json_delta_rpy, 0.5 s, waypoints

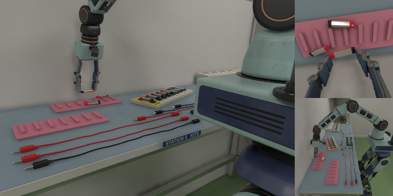R 689 153 70, 20 2 -98, -12 99 -1, 61. Base. Camera -188 500 284, 77 -58 -27, -60 -80 4

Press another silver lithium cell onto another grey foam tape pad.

{"arm": {"position": {"x": -26.6, "y": -121.3, "z": 14.3}, "rotation": {"roll": -0.4, "pitch": 3.6, "yaw": 30.9}, "grip": 0.41}, "base": {"forward": -0.1, "left": 0.0, "turn_left": 0.0}}
